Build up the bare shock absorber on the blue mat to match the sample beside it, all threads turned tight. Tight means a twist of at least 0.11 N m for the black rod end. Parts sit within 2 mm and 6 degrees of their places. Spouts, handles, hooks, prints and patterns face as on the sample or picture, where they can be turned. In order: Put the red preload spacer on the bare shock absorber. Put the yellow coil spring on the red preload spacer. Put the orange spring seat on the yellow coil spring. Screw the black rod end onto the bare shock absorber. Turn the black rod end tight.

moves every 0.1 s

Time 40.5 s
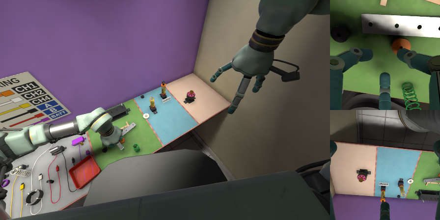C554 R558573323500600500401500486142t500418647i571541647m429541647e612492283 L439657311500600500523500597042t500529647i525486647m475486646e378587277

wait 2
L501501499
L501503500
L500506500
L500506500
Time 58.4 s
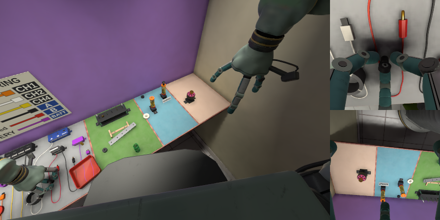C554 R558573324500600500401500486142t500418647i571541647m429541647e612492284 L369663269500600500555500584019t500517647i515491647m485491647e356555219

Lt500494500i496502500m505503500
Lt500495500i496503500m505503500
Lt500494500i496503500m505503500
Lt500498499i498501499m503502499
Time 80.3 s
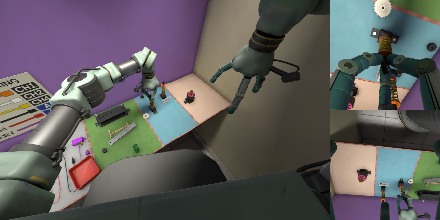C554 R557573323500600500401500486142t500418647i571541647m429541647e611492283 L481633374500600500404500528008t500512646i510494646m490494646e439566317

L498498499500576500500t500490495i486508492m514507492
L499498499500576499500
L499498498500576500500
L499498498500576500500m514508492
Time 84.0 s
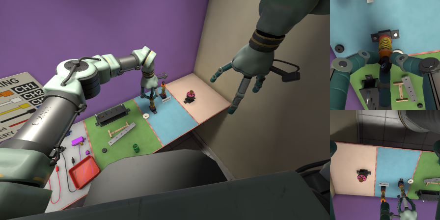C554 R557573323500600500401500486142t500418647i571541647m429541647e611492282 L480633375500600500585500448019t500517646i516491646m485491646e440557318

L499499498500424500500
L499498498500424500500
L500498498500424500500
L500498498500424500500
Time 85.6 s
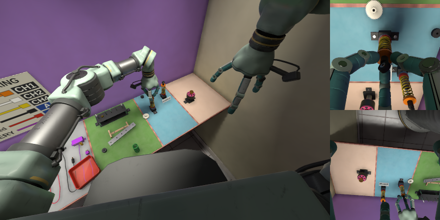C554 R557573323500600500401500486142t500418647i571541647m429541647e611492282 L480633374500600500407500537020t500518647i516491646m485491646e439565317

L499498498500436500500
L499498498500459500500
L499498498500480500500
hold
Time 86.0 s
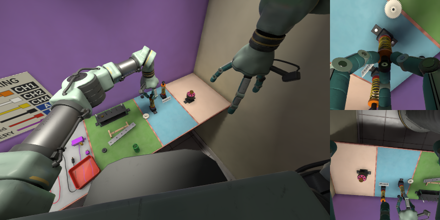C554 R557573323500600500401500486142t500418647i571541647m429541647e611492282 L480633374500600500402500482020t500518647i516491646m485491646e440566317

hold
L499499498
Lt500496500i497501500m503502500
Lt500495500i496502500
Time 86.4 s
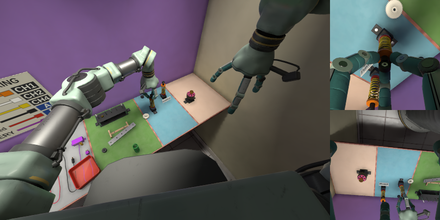C554 R557573323500600500401500486142t500418647i571541647m429541647e611492282 L480633374500600500402500480017t500516647i515492646m486492646e439567317

L499499498500501500500t500495500i496502500m503502500
Lt500495500i496502500m504502500
L499498498500502500500t500499500i496502500m504502500
Li500500499m501501500
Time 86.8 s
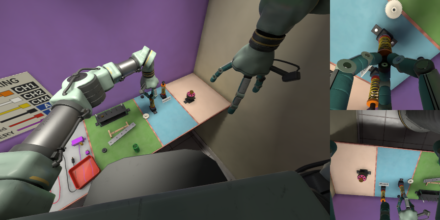C554 R557573323500600500401500486142t500418647i571541647m429541647e611492282 L480633374500600499402500481011t500513647i512493647m489493647e440566317

L499498498501506500500t500495497i495503497m504503497
L499499498501524500500t500490495i490506494m509506494
L499499498500546500500t500488494i486508492m513507492
L499498498500564500500t500491496i489507494m511505494
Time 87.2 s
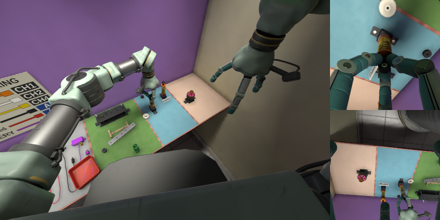C554 R557573323500600500401500486142t500418647i571541647m429541647e611492282 L480633374500600500400500510008t500511646i511493646m489494646e439566317

L499497498500572500500t500493497i492506496m509504496e504494501
L499497498500575500500t500492496i491507494m510505494
L499497498500576500500t500491495i489507493m511505493
L499498498500576500500t500490495i488508493m513506493
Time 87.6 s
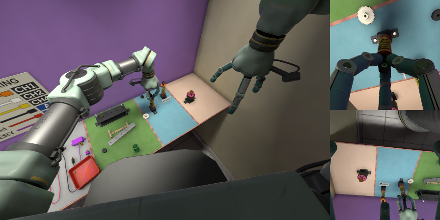C554 R557573323500600500401500486142t500418647i571541647m429541647e611492282 L480633374500600500439500579008t500511646i511494646m489494645e439564317

L499497498500576500500i488508493
L499497498500576500500
L499497498500576500500
L499497498500576500500
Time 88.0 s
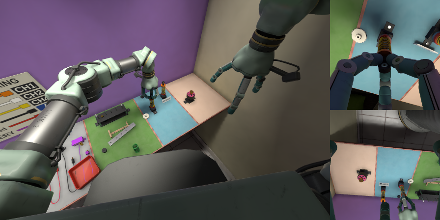C554 R557573323500600500401500486142t500418647i571541647m429541647e611492282 L481633374500600500517500598008t500511646i511494646m489494646e439561318

L498497498500576500500
L498497498500576500500
L498497498500576500500
L498497498500575500500
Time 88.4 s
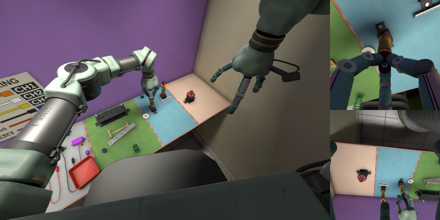C554 R557573323500600500401500486142t500418647i571541647m429541647e611492282 L480633374500600500584500554008t500511646i511494646m489494646e440559318

L498497498500576499500
L498497499500576499500e504500500
L498497499500576500500
L499497499500576500500
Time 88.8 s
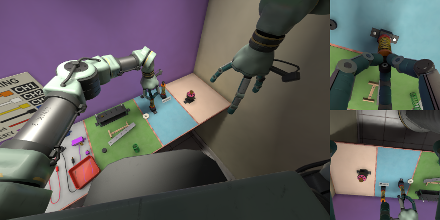C554 R557573323500600500401500486142t500418647i571541647m429541647e611492282 L480633374500600500597500474008t500511646i511494646m490495646e440558318

L499497499501576500500
L499497499500576500500
L499497499500576499500
L499497499500576500500
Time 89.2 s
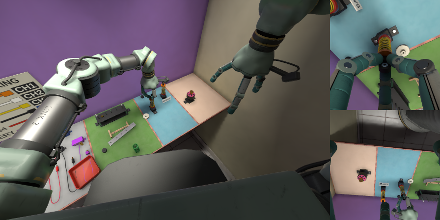C554 R557573323500600500401500486142t500418647i571541647m429541647e611492282 L481633374500600499546500411008t500511646i511494646m490495646e441556318

L499497499500572499500
L499497498501553500500
hold
L499497498500512500500
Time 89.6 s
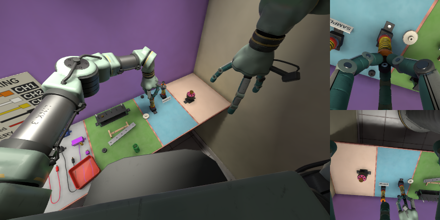C554 R557573323500600500401500486142t500418647i571541647m429541647e611492282 L480633374500600500492500400008t500511646i511494646m490495646e441555318

hold
hold
hold
hold
L499497498500499500500t500494498i494504497m506502497
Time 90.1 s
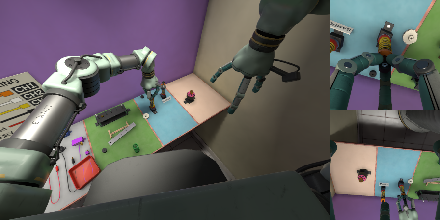C554 R557573323500600500401500486142t500418647i571541647m429541647e611492282 L480633374500600500491500400008t500512647i511494646m490495646e441555318

L499497498500494500500t500501500i499500500m501500500
L499497498501475500500t500501500i501499500m499499500
L499498498501453500500t500502500i502499500m498499500
L499498498501435500500t500503499i503498499m497498499
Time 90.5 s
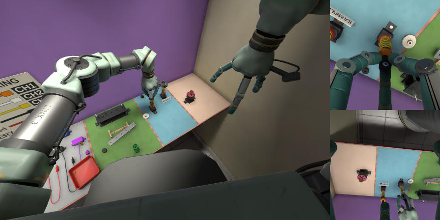C554 R557573323500600500401500486142t500418647i571541647m429541647e611492282 L480633374500600500520500402013t500515647i513493647m488493646e441555318

L499499498500427500500t500503499
L499499498500425500500m498499500
L499499498500424499500t500502500e502509500
L499499498500424500500m499499501
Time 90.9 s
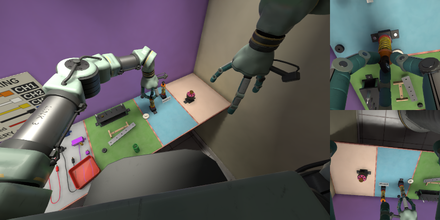C554 R557573323500600500401500486142t500418647i571541647m429541647e611492282 L480633374500600500585500447018t500517646i515492646m486492646e441556318

L499499498500424500500m499499501
L499499498500424500500
L500499498501424500500
L499498498501424500500i500499501
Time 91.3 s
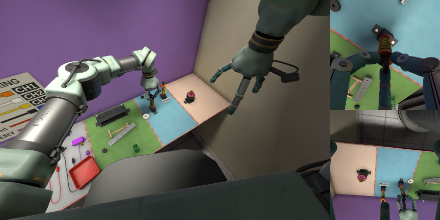C554 R557574323500600500401500486142t500418647i571541647m429541647e611492283 L480633374500600500596500528019t500518647i515492646m485491647e440559318

L499498498500424500500
L499498498500424500500e502510499
L499499498500424500500
L499499498500424500500
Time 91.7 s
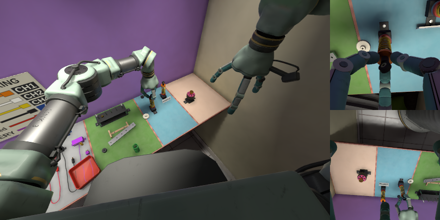C554 R557573323500600500401500486142t500418647i571541647m429541647e611492283 L481633374500600500545500590020t500518647i515491647m485491647e440560318

L499498498500424500500
L499498498500424500500
L499498498500424500500
L499499498500424500500
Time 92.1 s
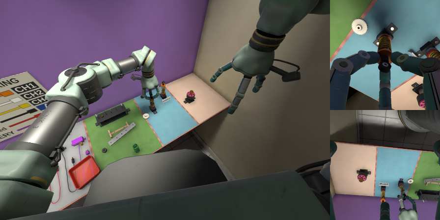C554 R557573323500600500401500486142t500418647i571541647m429541647e611492282 L480633374500600500464500593020t500518647i515491647m485491647e439562318

L499499498500424500500
L499499498500424500500
L499498498500424500500
L499498498500424500500
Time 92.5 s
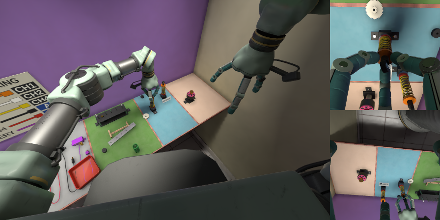C554 R557573323500600500401500486142t500418647i571541647m429541647e611492282 L480633374500600500407500536020t500518647i515491647m485491647e439564317

L499499498500428500500
L499499498500447500500
L499499498500469500500
hold
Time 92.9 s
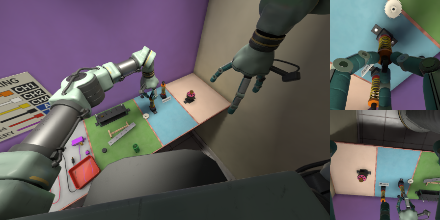C554 R557573323500600500401500486142t500418647i571541647m429541647e611492282 L480633374500600500402500481020t500518647i515491647m485491647e439566317

hold
hold
hold
L499498498500501500500t500495500i495503500m504502500
hold
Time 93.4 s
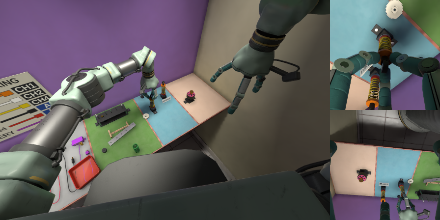C554 R557573323500600500401500486142t500418647i571541647m429541647e611492282 L480633374500600500402500480015t500515647i513492647m486492647e439566317

L499498499500502500500t500495500i495503500m505503500
Lt500495500i495503499m505503500
L499498499500502500500t500499500i498501499m501501500
L499499498500505500500t500496498i493504496m506503497e504503499
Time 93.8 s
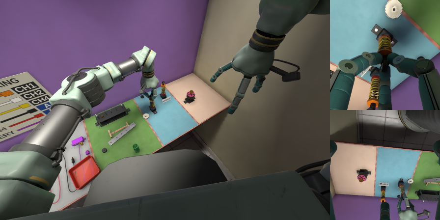C554 R557573323500600500401500486142t500418647i571541647m429541647e611492283 L480633374500600500402500481010t500513647i511493648m489494648e439566317

L499499498500524500500t500492495i488507492m511506493e504503499
L499499498500546500500t500489494i484509490m514508491
L499498498500564500500i485509491
L499498498500572500500t500494497i490506495m509504495
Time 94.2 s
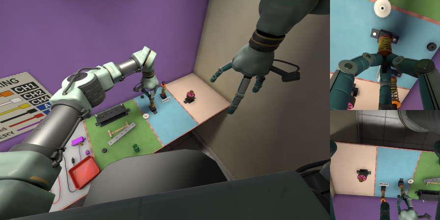C554 R557573323500600500401500486142t500418647i571541647m429541647e611492282 L480633374500600499404500529007t500511646i510493646m489495646e440566317

L499498498500575500500t500493497i489508494m511504494
L499498498500576499500t500492496i488509493m513505493
L499498498500576499500t500491495i487510491m514505492
L499498498500576499500
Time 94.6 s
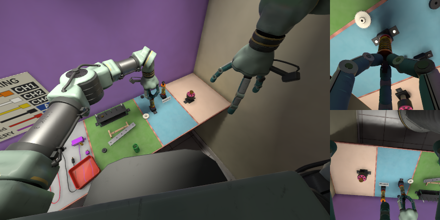C554 R557573323500600500401500486142t500418647i571541647m429541647e611492282 L480633374500600499456501590007t500512646i510494647m489495646e440563317

L499498498500576500500
L499497498501576500500i487509492m514505492
L499497498501576500500
L499497498500576499500
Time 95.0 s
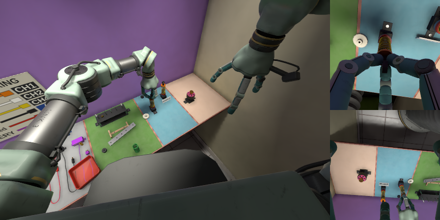C554 R557573323500600500401500486142t500418647i571541647m429541647e611492282 L481633374500600500537500593007t500512646i510494647m489495646e439561318

L498498498500576500500
L499498499500576500500
L499498498500576500500
L499497499500576500500
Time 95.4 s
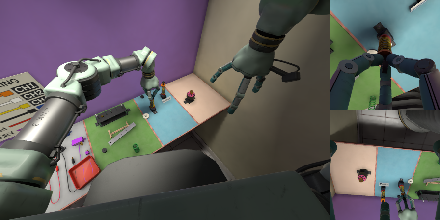C554 R557573323500600500401500486142t500418647i571541647m429541647e611492282 L480633374500600500593500535007t500512646i510494647m489495646e440559318

L499497498500576499500
L499497499500576499500m515504492
L499498498500576500500
L499498498500576500500
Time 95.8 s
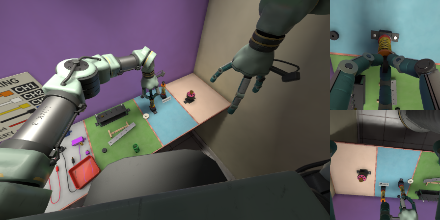C554 R557573323500600500401500486142t500418647i571541647m429541647e611492282 L481633374500600500589500455007t500512646i510494647m490495646e440557318

L499497498500576500500
L499497499500575500500
L499497499500575500500
L499498498500572500500
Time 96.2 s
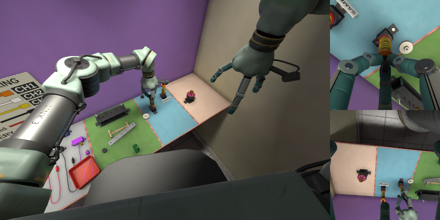C554 R557573323500600500401500486142t500418647i571541647m429541647e611492282 L481633374500600500528500404007t500512646i510494647m490495646e441555318

L499498498500553500500
L499498498500531500500t500490495i487510492m514504492
hold
Lt500493497i491507494m510501495
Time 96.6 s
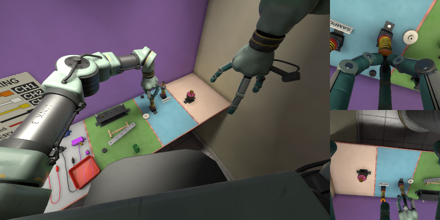C554 R557573323500600500401500486142t500418647i571541647m429541647e611492282 L480633374500600500491500400007t500512646i510495647m490494646e441555318

hold
hold
L499497498500499500500t500496498i495503497m505502497
L499497498500495500500t500500499i499500500m500501500e503505500
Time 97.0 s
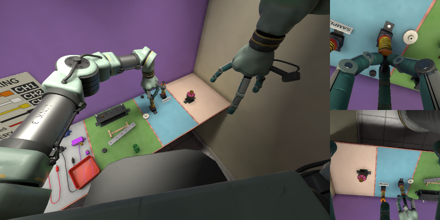C554 R557573323500600500401500486142t500418647i571541647m429541647e611492282 L480633374500600500491500400009t500512646i511495647m490493646e441555318

L499497498500477500500t500502500i501499500m499500500e503506500
L499498498500458500500t500503500i502499500m498499500
L499498498500442500500t500503500i503498500m497498500
L499499498500436500500t500505500i505496500m495497500
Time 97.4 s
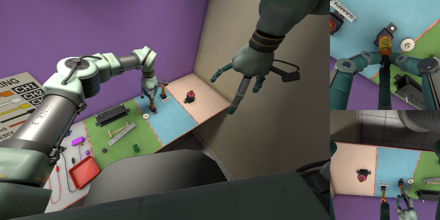C554 R557573323500600500401500486142t500418647i571541647m429541647e611492282 L481633374500600499534500406016t500516646i514493647m487492647e441556318

L499499498501433500500m495498500
L499499498501433500500
L499499498501432500500
L499499498500433500500
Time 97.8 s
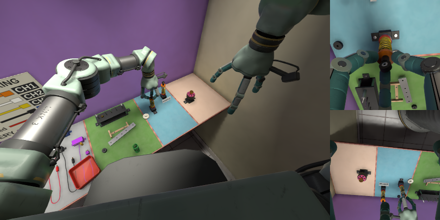C554 R557573323500600500401500486142t500418647i571541647m429541647e611492283 L481633374500600500588500453024t500520646i517490647m483490647e440557318

L499499498500432500500
L499498498500433500500
L499498498500432500500
L499498498500435500500e501509498
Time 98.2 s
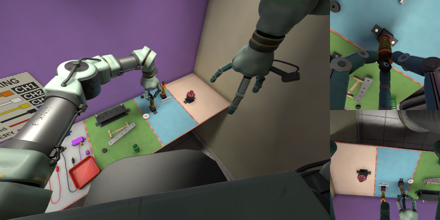C554 R557573323500600500401500486142t500418647i571541647m429541647e611492283 L481633374500600500597500525024t500520646i517490647m483490647e440558318

L499497498500445500500
L499496498500458500500
L499494498501468500500
L499493498501474500500
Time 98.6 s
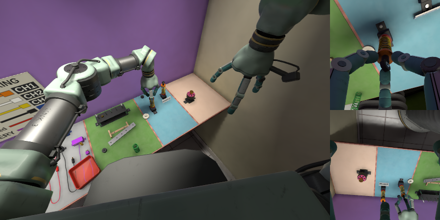C554 R557573323500600500401500486142t500418647i571541647m429541647e611492282 L480632374500600500574500567024t500520646i517490647m483490647e440559318

L499494498500482500500
L499496498500490500500
hold
hold
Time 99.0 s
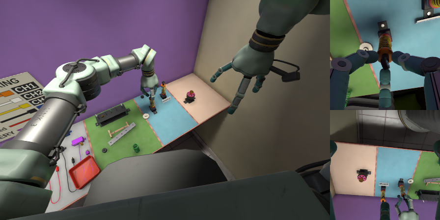C554 R557573323500600500401500486142t500418647i571541647m429541647e611492282 L480631374500600500566500576024t500520646i517490647m483490647e439559318

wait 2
Lt500495500i495503499m505502500
hold
Lt500495500i495503500m505503500
Lt500495500i496502500m502502500
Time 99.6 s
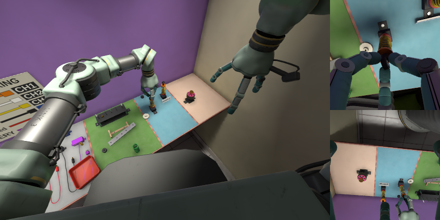C554 R557573323500600500401500486142t500418647i571541647m429541647e611492283 L480631374500600500566500575015t500514647i513492647m486492647e439559318

Lt500495500i500499500m500500499
Lt500495500i501500499m500500499
Lt500495500
Lt500495497i490506496m510506496
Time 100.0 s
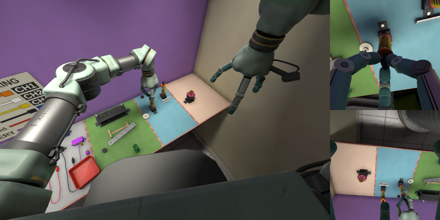C554 R557573323500600500401500486142t500418647i571541647m429541647e611492282 L480631374500600500566500575013t500510647i514492647m486491647e439559318

Lt500490493i482510490m518510490
Lt500485490i477513485m523514485
L499498499500510500500i479513486m521513486
L499497499500528500500i484513488m519513487
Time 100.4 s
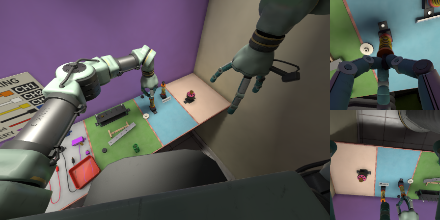C554 R557573323500600500401500486142t500418647i571541647m429541647e611492283 L480632374500600500569500573004t500510646i505492644m493492645e439559318

L500497499500546500500t500482489i486515488m515514487
L500497499500557500500t500484491i489515491m513514490
L500497498500561500500t500486491i491514492m511513491
L500497498500562499500t500484490i489516490m512514489
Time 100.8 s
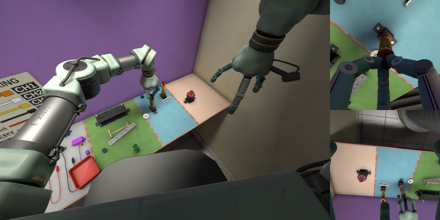C554 R557573323500600500401500486142t500418647i571541647m429541647e611492282 L480631374499600500598501521004t500510646i506492645m492493645e440557318

L500498498500562499500t500482489i487517488m515516488
L500498498500562499500i487517488
L500498498500562500500i488518488m515515488
L500498497500562500500t500484491i492517491m512513490
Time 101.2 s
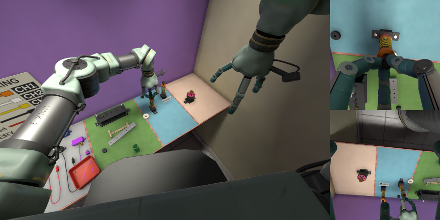C554 R557573323500600500401500486142t500418647i571541647m429541647e611492282 L480631375500600500589500455003t500510646i505492644m493494645e440556318

L500498497500562500500t500486492i495516493m509511493
L500498497500563500500t500484491i493517492m511513491
L500498497500559500500t500481488i491519489m513513489
L500498496500553500500t500480488i490520488m514513488
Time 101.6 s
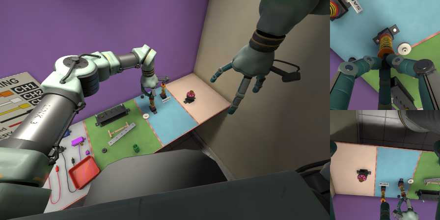C554 R557573323500600500401500486142t500418647i571541647m429541647e611492282 L481631375500600500543500410004t500511646i504492644m492495645e441555318

L499498496500539500500i491521489
L499498496500524500500i494522490m514512489
Li497523491m514511490
hold
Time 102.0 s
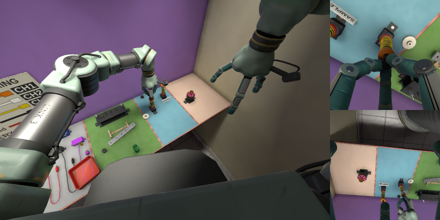C554 R557573323500600500401500486142t500418647i571541647m429541647e611492282 L481632374500600500516500401003t500511646i501492643m491496645e441554318

Lt499480487i499524491m514510490
hold
L498498496500500500500
L498498496500504500500
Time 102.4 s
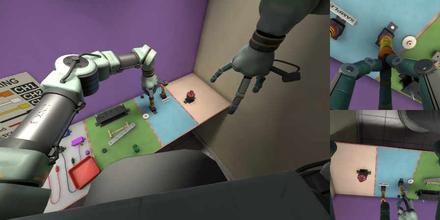C554 R557573323500600500401500486142t500418647i571541647m429541647e611492282 L481632374500600500516500401003t500511646i502492643m491496645e441554318

L498497496500508500500
L498497496500508500500
Lt499479487i499523491m514511490
Lt499479488
